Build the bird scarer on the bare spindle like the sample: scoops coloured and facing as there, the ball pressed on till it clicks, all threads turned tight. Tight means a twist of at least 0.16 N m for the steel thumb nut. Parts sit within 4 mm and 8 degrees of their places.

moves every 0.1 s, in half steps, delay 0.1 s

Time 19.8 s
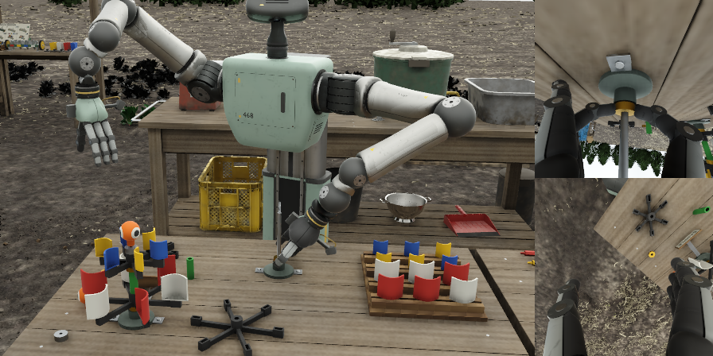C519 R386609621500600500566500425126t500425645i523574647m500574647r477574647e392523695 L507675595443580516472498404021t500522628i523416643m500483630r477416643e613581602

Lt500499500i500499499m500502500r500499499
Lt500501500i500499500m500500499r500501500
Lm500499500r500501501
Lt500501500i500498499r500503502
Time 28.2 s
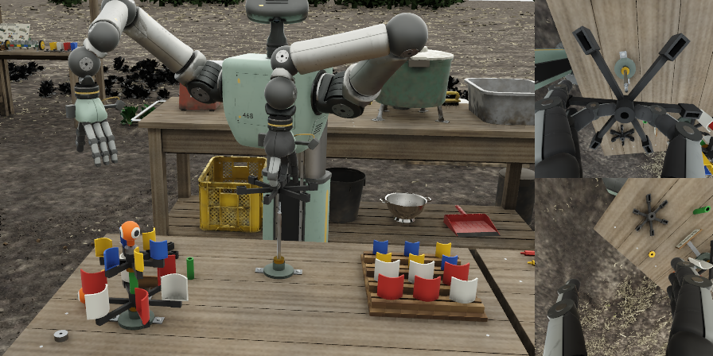C519 R386609621500600500566500425126t500425645i523574647m500574647r477574647e392523695 L507625596500600500471500404020t500521629i523421645m500483631r477422645e578533599

hold
hold
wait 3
L501498502
hold
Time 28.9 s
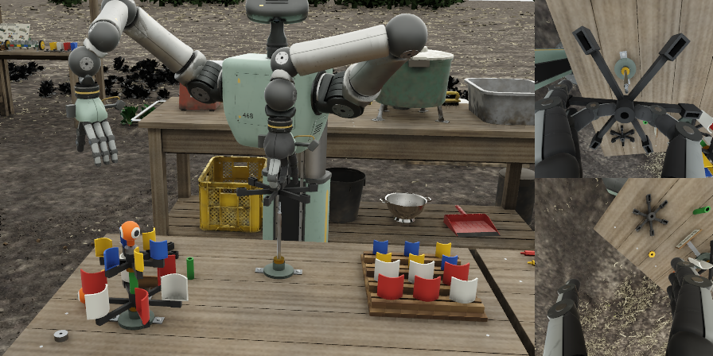C519 R386609621500600500566500425126t500425645i523574647m500574647r477574647e392523695 L507625596500600500471500404020t500521629i523421645m500483631r477422645e578533599

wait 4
L504510499502500499500
L509522495504502499500
L509532495
L506536498502502499500
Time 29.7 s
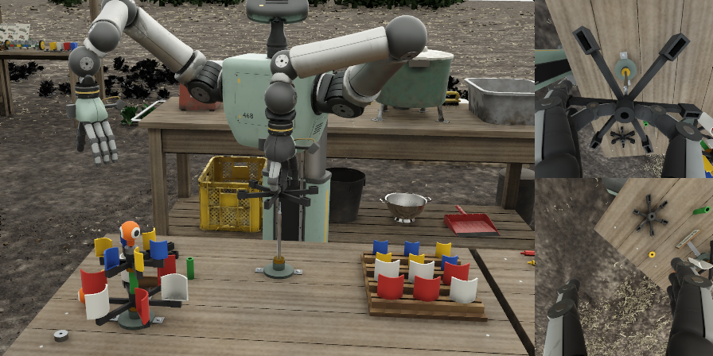C519 R386609621500600500566500425126t500425645i523574647m500574647r477574647e392523695 L508628595501600502470502405020t500521629i523421645m500483631r477422645e578535597

L502536501t500494498i500501501m500512494
L501534502
L501528504
L503522503
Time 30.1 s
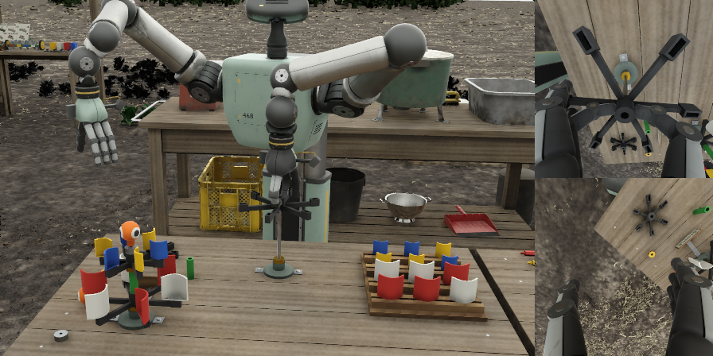C519 R386609621500600500566500425126t500425645i523574647m500574647r477574647e392523695 L508637595501600503469503405020t500521629i523422645m500484631r477422645e577539594

L502522501501500504500e503510495
L501526502503500510500
L502528501507500523500
L502526501511500536500
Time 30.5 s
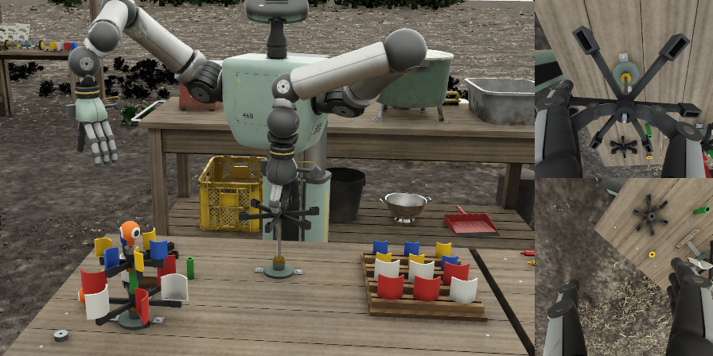C519 R386609621500600500566500425126t500425645i523574647m500574647r477574647e392523695 L508641595498600504469503405020t500521629i523422645m500484631r477422645e578542594

L504526501513498542500
L504526501513498542500e603590521
L502528499513500542500
L502528499513500542500
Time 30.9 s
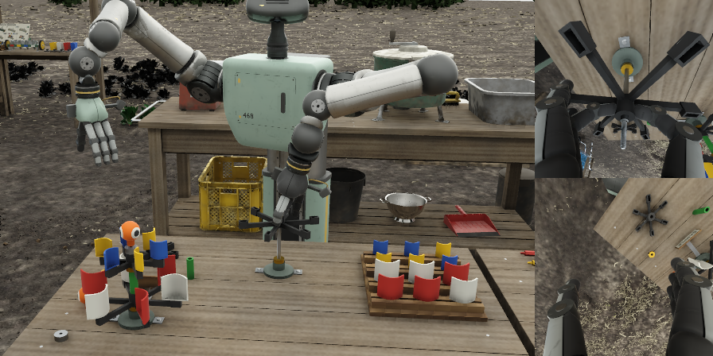C519 R386609621500600500566500425126t500425645i523574647m500574647r477574647e392523695 L508648595470595513469503405020t500521629i523422645m500484630r477422645e600557596

L500532500511500536500
L500538500507500529500
L501548502503500516500e517544509
L499556502
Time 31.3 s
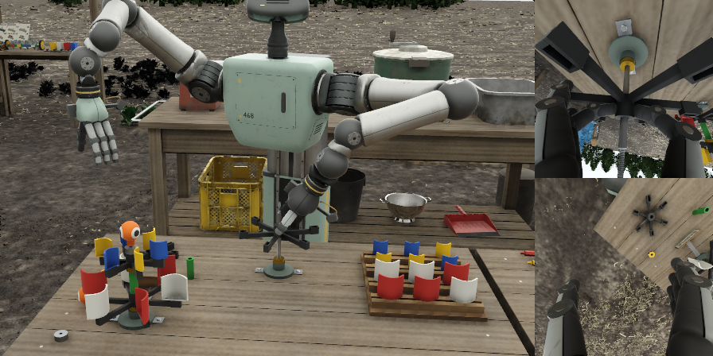C519 R386609621500600500566500425126t500425645i523574647m500574647r477574647e392523695 L508655595446582520468502405019t500521629i523422645m500484631r477422645e614571603

L499556502
L499548502
L499532502500498500500
L499518502
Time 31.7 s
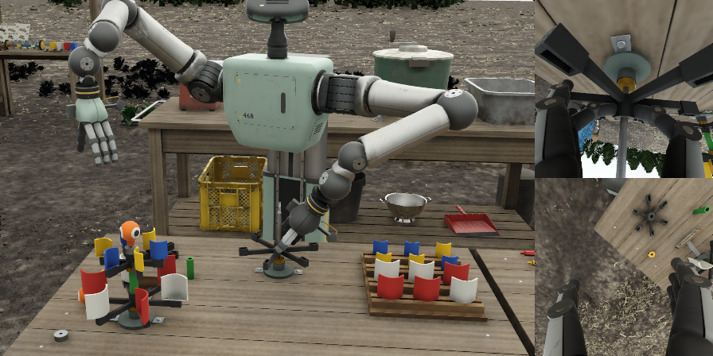C519 R386609621500600500566500425126t500425645i523574647m500574647r477574647e392523695 L508668595445581521468502405019t500521629i523422646m500484631r477422645e613578602

hold
hold
hold
Lt500497499m500506497
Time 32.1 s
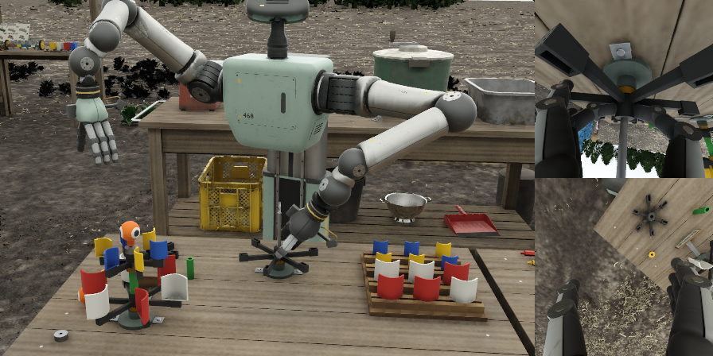C519 R386609621500600500566500425126t500425645i523574647m500574647r477574647e392523695 L508669595444581520468502405019t500521629i523422645m500484631r477422645e612578601

Lt500500501m500501500
Lt500501500m500499500
hold
Lt500502500m500499500
Lt500502500m500499500
Lt500506500i500498499m500494500r500498499
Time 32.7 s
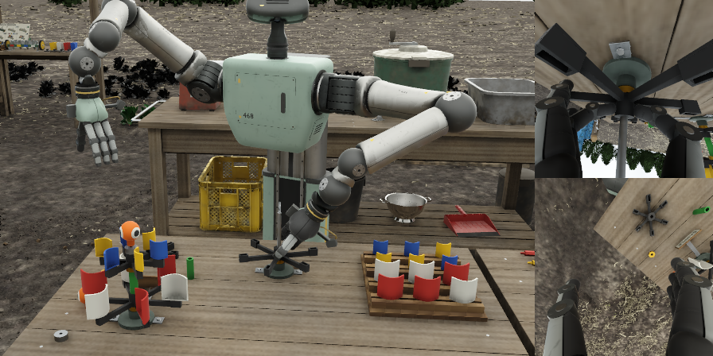C519 R386609621500600500566500425126t500425645i523574647m500574647r477574647e392523695 L507669595444581520468502405022t500522629i523422645m500482631r477422645e612578601

Lt500508499i500487493m500490499r500487493
L501500502t500506500i500486492m500492500r500485491
Lt500502500i500486492m500496500r500485491
Lt500499500i500488492r500488491
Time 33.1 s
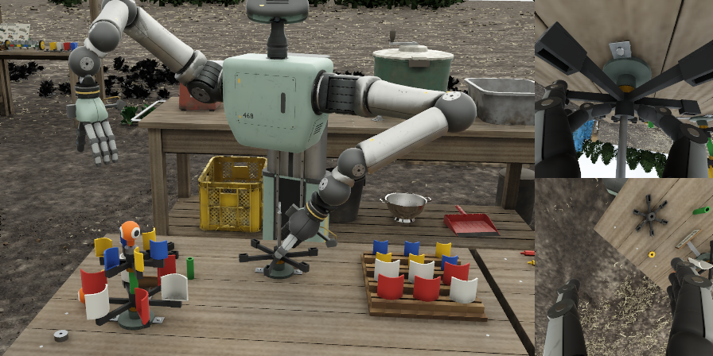C519 R386609621500600500566500425126t500425645i523574647m500574647r477574647e392523695 L507669595444581520468502405036t500528629i523413641m500475631r477413640e612578601

Li500490492r500490492
L506492500r500493494
L516482497
L527468494i500497498
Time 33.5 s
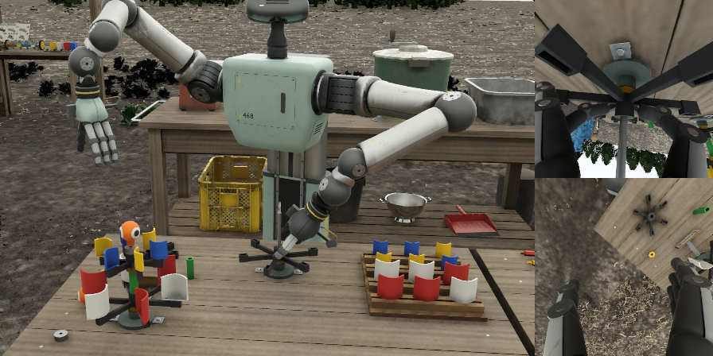C519 R386609621500600500566500425126t500425645i523574647m500574647r477574647e392523695 L508669595445581520468502405036t500527629i523403634m500474631r477400631e613578602

L539460490i500498498
L537448491t500497500i500494495m500504500
L525432494t500499500i500496496m500503499
L493420504496500495500m500501500
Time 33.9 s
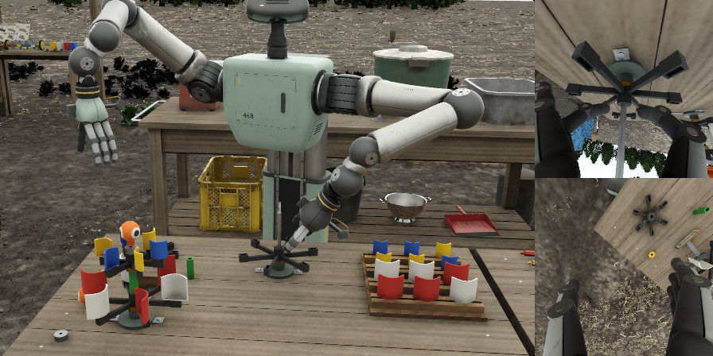C519 R386609621500600500566500425126t500425645i523574647m500574647r477574647e392523695 L516659593444580520468502405033t500526629i523400631m500475631r477398630e621577610

L451416519492500488500m500501500e460452466
L414432535486502481500t500498499i500501501m500505498r500502502
L390462542482502476500t500499500i500499499m500501500r500499500
L380494539478504475500i500499500m500502500e333448407
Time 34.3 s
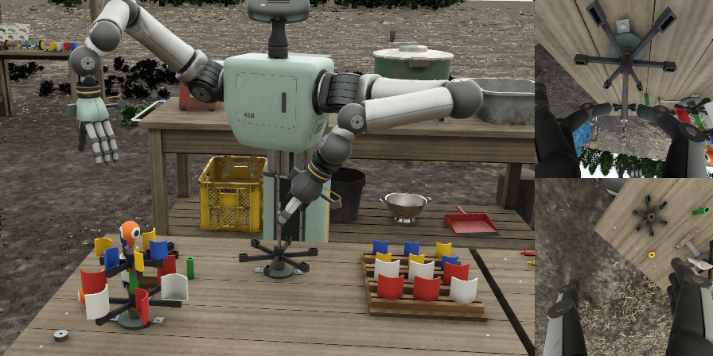C519 R386609621500600500566500425126t500425645i523574647m500574647r477574647e392523695 L507644596451586515468498405031t500526629i523398630m500477630r477398630e613568603

L376508526472512477500t500499501m500498501e307474417
L380516503469522480500t500499500
L387520474466532483500t500499500m500499500
L396528455471540480500
